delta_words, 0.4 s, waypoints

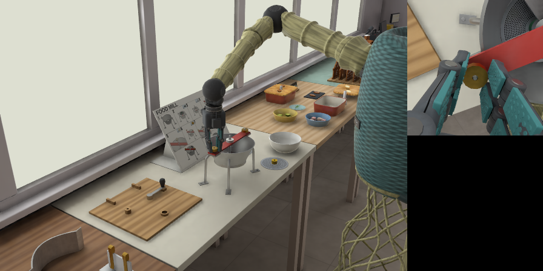R 29 718 1544, 0 100 0, 97 0 23, 25. Base. Camera 916, -1 40 92, 100 2 0

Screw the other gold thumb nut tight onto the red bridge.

R up 1 near 1 cw 31 open 15 B500500500
